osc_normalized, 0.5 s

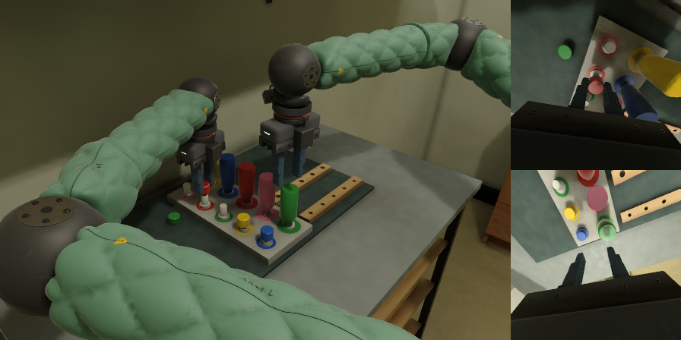R 653 -41 181, 0 0 -100, -15 -99 0, 41. L 860 -2 86, 0 0 -100, 15 -99 0, 27. Base. Camera 236 523 610, 57 -64 -51, -74 -67 1

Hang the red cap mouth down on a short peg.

[0.000, 0.000, 0.000, 0.000, 0.000, 0.000, 0.25, -0.002, 0.002, -0.125, 0.000, 0.000, 0.000, 0.57, 0.000, 0.000, 0.000]
